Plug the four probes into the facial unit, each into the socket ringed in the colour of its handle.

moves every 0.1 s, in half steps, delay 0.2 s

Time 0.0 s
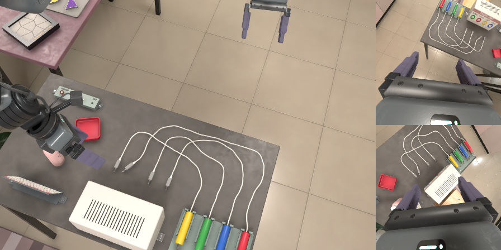C562 R451702344549587497555466423094e346619337 L560707433490574434401497511094e516658532

hold
B502498495
B507492482
B513484465
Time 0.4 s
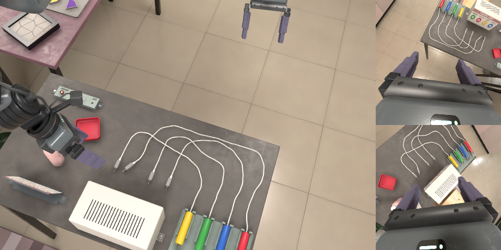C562 R451702344549587497554466423094e346619337 L560707433490574434401497511094e516658532

B518477451
B521473441
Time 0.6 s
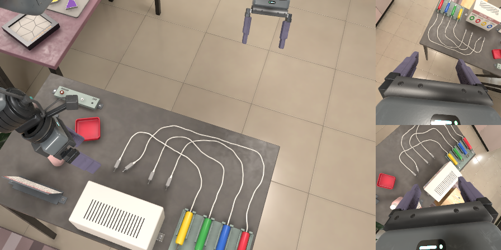C562 R447702339549587495552466421094e343619336 L560707425488574434401497515094e518658528

B522470436
B522470436
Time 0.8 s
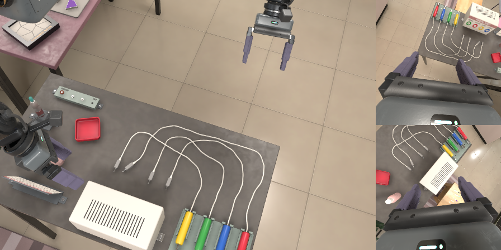C562 R439702329549587491545466417094e336619335 L558707405482574435403497523094e524658513

B520474442
B517479453
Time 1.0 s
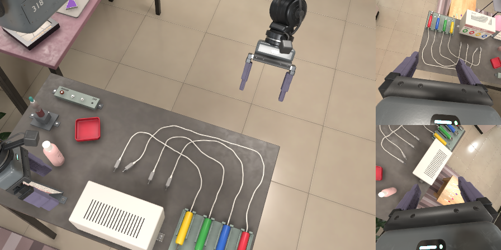C562 R427702318548587486536466413094e326619335 L554707381476574437406497533094e531658493

B512485467
B505493484
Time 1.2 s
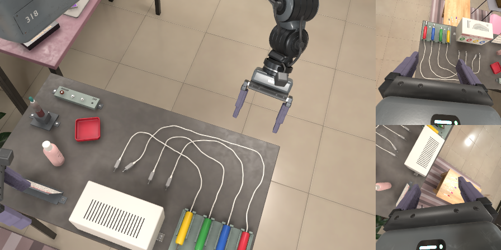C562 R416701309546587482529466410094e316619335 L548707361470574440409497541094e535658473

hold
hold
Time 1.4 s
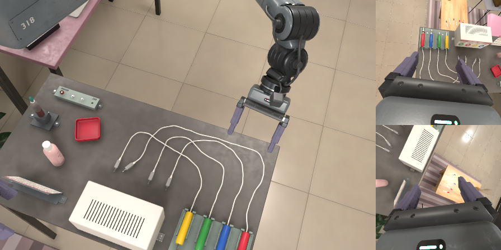C562 R411701305545587480525466409094e310619336 L544707351468574441411497545094e537658461

hold
hold
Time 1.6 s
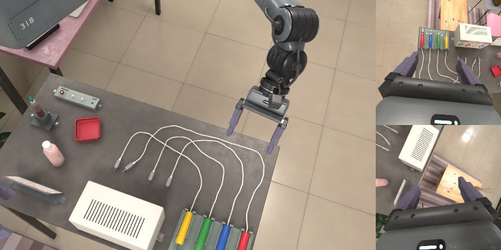C562 R410702306545587480525466409094e310619336 L544707352468574441411497545094e537658460

hold
L483510510498498500496
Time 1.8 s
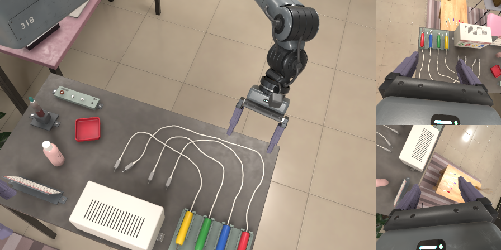C562 R411702306545587480525466409094e310619336 L544707352468574441411497545094e537658461

L463522523496498501489
L444536539496496503500
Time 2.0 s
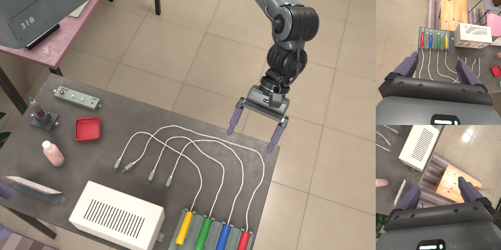C562 R411702306545587480525466409094e310619336 L544707352468574441411498545094e537658461

L431542545492494503482
L421548550492494503500
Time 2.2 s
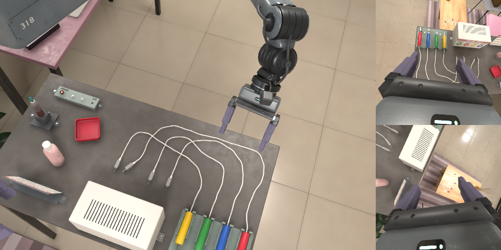C562 R411702306545587480525466409094e310619336 L539710356468573439410498544091e537662466

L420548552492494503493
L421546550492494503500
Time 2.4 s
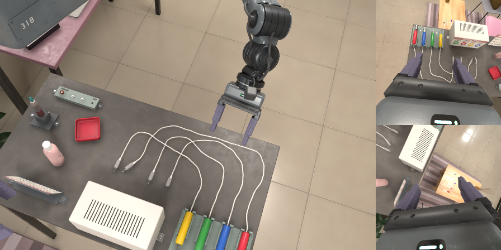C562 R411702306545587480525466409094e310619336 L531715361469571436409498542076e536668475

L420546552492494503493
L421546550492494503500
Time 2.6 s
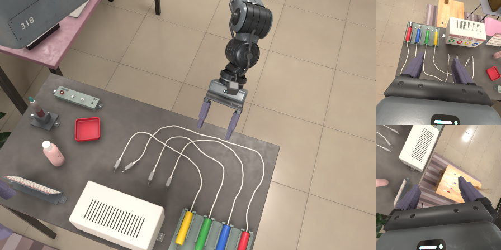C562 R411702306545587480525466409094e310619336 L522721367470568433408499539069e534673485

L423548550492494503493
L423548550492494503500
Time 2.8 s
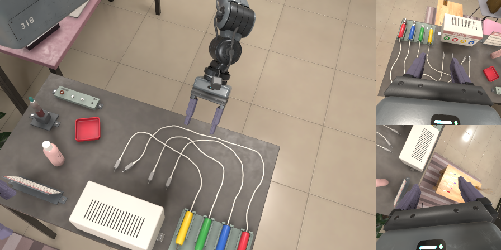C562 R411702306545587480525466409094e310619336 L513726372472566430407499537062e532676493

L425544549492496501497
L440534538492496501500
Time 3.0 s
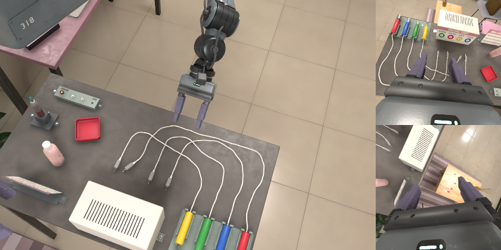C562 R411702306545587480525466409094e310619336 L504731378473563428406499535055e528679501

L460524527
L480512513498498502500
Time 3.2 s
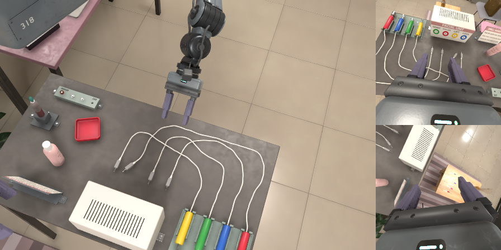C562 R411702306545587480525466409094e310619336 L496736383474561425406500533052e525681508

hold
hold
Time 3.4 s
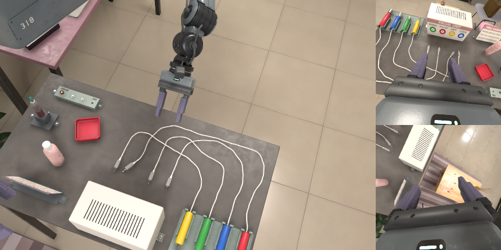C562 R411702306545587480525466409094e310619336 L492738386474560424405500532052e523682511

hold
L492516483
L487532462500502500496
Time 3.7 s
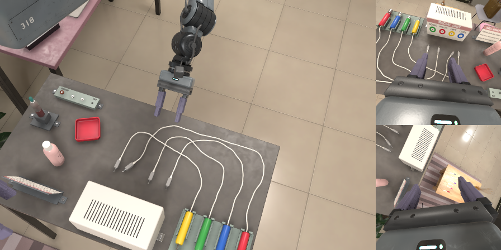C562 R411702306545587480525466409094e310619336 L492738386474559424405500532052e522682512

L478548441
L473558428500502498493
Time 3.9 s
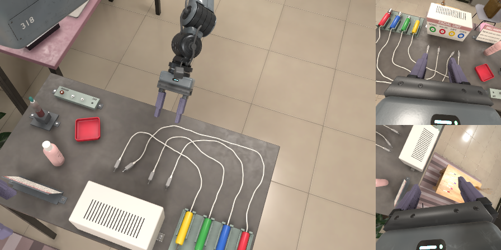C562 R411702306545587480525466409094e310619336 L492739384474560424405500532052e522684511

L470564423
L474562426
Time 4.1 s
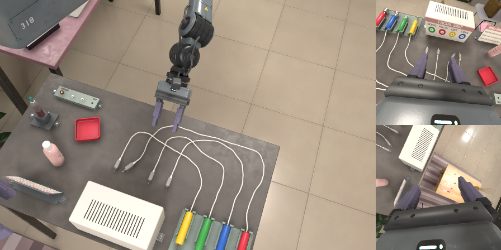C562 R411702306545587480525466409094e310619336 L489744378473559424406500533052e521690504

L479548443500500500500
L485532462
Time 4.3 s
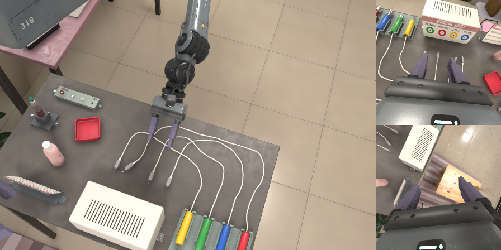C562 R411702306545587480525466409094e310619336 L486752369473560424406500534045e519696495

L494516481500500500500
L499506494
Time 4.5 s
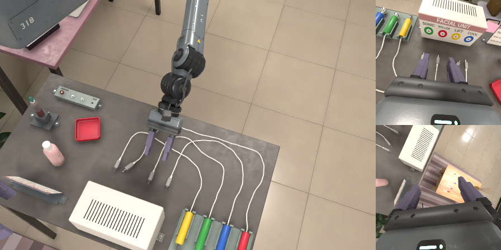C562 R411702306545587480525466409094e310619336 L483757362473559424406500534045e517701488

hold
hold
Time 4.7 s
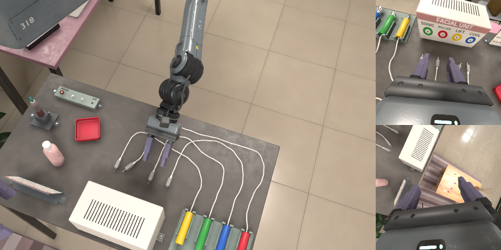C562 R411702306545587480525466409094e310619336 L482759360473559424406500534045e516702485

L497512496500500500489
L493528491
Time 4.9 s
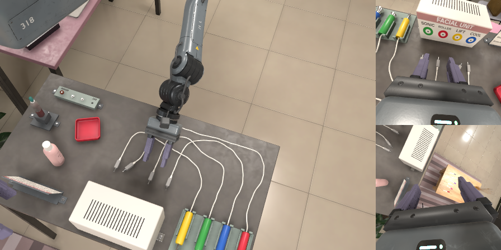C562 R411702306545587480525466409094e310619336 L483760360473559424406500534045e516702485

L487540488
L488548486
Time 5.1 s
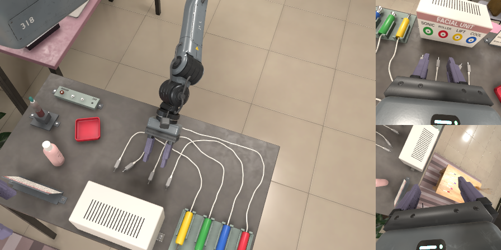C562 R411702306545587480525466409094e310619336 L483761359473560424406500534045e515703485

L489544489
L495536493
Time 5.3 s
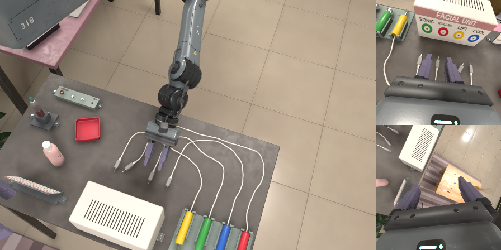C562 R411702306545587480525466409094e310619336 L482764358473559424406500534034e514704483

L496528497
L498522498
